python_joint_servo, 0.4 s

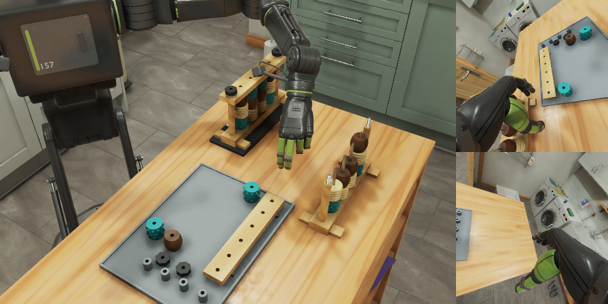R joints 91 33 -55 87 -121 100 -138, 580 -179 341, 0 0 -100, 100 0 0, 96, tips 15 -12 123, 21 106 124, 4 106 125, -13 107 122, -28 104 102. L joints 102 78 -108 84 112 -52 -33, 500 452 141, 0 1 -100, -85 52 0, 66, tips 15 -6 125, 24 -87 125, 7 -88 126, -10 -40 66, -22 -39 60. Torso joints 454. Base. Camera 1302 27 938, -71 24 -66, 34 94 -2
right.servo_j([1.586, 0.571, -0.959, 1.515, -2.111, 1.747, -2.410])
right.gripper.move(0.096)
right.move_thumb(0.015, -0.012, 0.123)
right.move_index(0.021, 0.106, 0.124)
right.move_middle(0.004, 0.106, 0.125)
right.move_ring(-0.013, 0.107, 0.122)
right.move_little(-0.028, 0.104, 0.102)
left.servo_j([1.787, 1.364, -1.879, 1.473, 1.955, -0.909, -0.582])
left.gripper.move(0.066)
left.move_thumb(0.015, -0.006, 0.125)
left.move_index(0.024, -0.087, 0.125)
left.move_middle(0.007, -0.088, 0.126)
left.move_ring(-0.010, -0.040, 0.066)
left.move_little(-0.022, -0.039, 0.060)
torso.move(0.454)
base.move(0.000, 0.000, 0.000)

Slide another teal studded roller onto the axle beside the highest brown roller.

right.servo_j([1.587, 0.570, -0.959, 1.516, -2.111, 1.748, -2.409])
left.servo_j([1.664, 1.301, -1.878, 1.586, 1.970, -0.794, -0.641])
left.move_little(-0.021, -0.039, 0.060)
